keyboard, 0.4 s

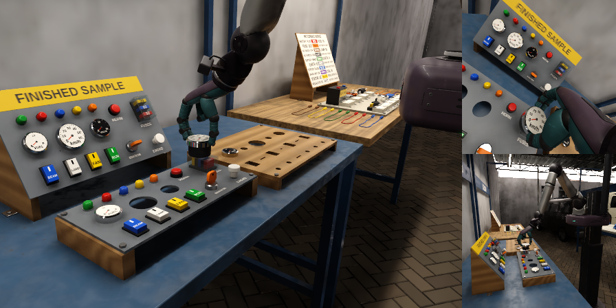R -64 234 780, -1 100 0, -81 -1 58, 53, tips 15 10 124, 24 77 125, 6 78 126, -10 42 56, -22 42 51. Base. Camera 335, 1 33 94, 100 -4 0

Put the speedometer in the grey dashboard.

> a47 f2 s86 x15
